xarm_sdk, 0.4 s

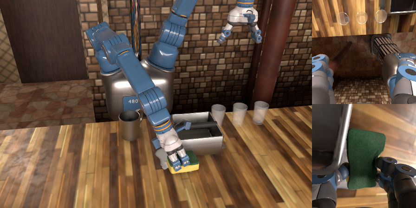R 687 69 33, 22 34 -92, 94 16 28, 37, tips 0 -31 116, 15 29 118, -15 30 118. L 382 365 332, 0 0 -100, 0 -100 0, 115, tips 0 72 116, 15 -71 117, -15 -71 117. Camera 1331 -90 640, -85 12 -51, 14 99 0
right.set_servo_cartesian([687.0, 69.3, 33.4, 162.7, -16.4, 104.9])
right.set_gripper_position(278)
right.move_thumb(0.0, -30.9, 116.0)
right.move_index(15.3, 28.6, 118.0)
right.move_middle(-15.4, 29.7, 117.8)
left.set_servo_cartesian([382.2, 365.3, 331.6, 180.0, 0.0, 0.0])
left.set_gripper_position(850)
left.move_thumb(0.0, 72.0, 115.6)
left.move_index(15.2, -70.7, 117.3)
left.move_middle(-15.2, -70.7, 117.3)

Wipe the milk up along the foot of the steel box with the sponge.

right.set_servo_cartesian([681.6, 33.5, 33.0, 163.4, -16.5, 100.4])
right.set_gripper_position(164)
right.move_thumb(0.0, -26.9, 114.8)
right.move_index(15.4, 25.3, 117.2)
right.move_middle(-15.4, 25.4, 116.6)
left.set_servo_cartesian([382.5, 365.0, 331.7, 180.0, 0.0, 0.0])
